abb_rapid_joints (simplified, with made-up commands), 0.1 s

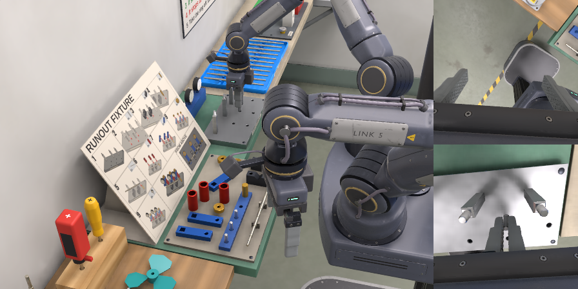R joints 29 40 18 94 -41 50 13, 482 -342 851, 0 0 -100, -3 -100 0, 6. L joints -23 -31 -33 110 -36 93 16, 210 414 1110, 0 0 -100, 42 -91 0, 110. Torso joints 516. Base. Camera 102 1078 1775, 25 -76 -59, -96 -28 -4
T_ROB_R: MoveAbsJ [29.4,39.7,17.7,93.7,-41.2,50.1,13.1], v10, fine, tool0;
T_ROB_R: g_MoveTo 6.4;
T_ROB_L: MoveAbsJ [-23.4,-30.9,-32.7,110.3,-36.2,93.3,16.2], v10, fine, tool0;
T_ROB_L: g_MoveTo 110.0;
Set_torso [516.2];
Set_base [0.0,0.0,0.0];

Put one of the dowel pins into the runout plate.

T_ROB_R: MoveAbsJ [30.3,40.8,18.2,94.0,-42.8,49.1,14.1], v80, fine, tool0;
T_ROB_R: g_MoveTo 0.3;
T_ROB_L: MoveAbsJ [-23.4,-30.8,-32.7,110.2,-36.2,93.4,16.2], v10, fine, tool0;
Set_base [0.1,-0.1,0.0];
